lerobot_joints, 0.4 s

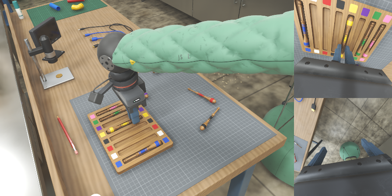R joints 90 23 -64 100 94 -115 77, 725 13 224, 0 0 -100, 0 -100 0, 110. L joints -47 115 35 89 110 -77 58, 756 644 25, -3 -4 -100, 71 -71 0, 13. Torso joints 459. Camera 549 1073 501, 26 -71 -66, -96 -27 -9
{"right_j1.pos": 89.7, "right_j2.pos": 22.8, "right_j3.pos": -63.9, "right_j4.pos": 99.6, "right_j5.pos": 93.9, "right_j6.pos": -115.5, "right_j7.pos": 77.5, "right_grip.pos": 100, "left_j1.pos": -47.0, "left_j2.pos": 114.8, "left_j3.pos": 34.8, "left_j4.pos": 88.9, "left_j5.pos": 109.6, "left_j6.pos": -77.0, "left_j7.pos": 57.6, "left_grip.pos": 11, "t1.pos": 458.9}

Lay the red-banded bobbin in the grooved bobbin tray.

{"right_j1.pos": 89.7, "right_j2.pos": 22.8, "right_j3.pos": -63.9, "right_j4.pos": 99.6, "right_j5.pos": 93.9, "right_j6.pos": -115.5, "right_j7.pos": 77.5, "right_grip.pos": 100, "left_j1.pos": -46.0, "left_j2.pos": 114.8, "left_j3.pos": 34.9, "left_j4.pos": 88.9, "left_j5.pos": 109.8, "left_j6.pos": -78.0, "left_j7.pos": 57.2, "left_grip.pos": 11, "t1.pos": 458.9}
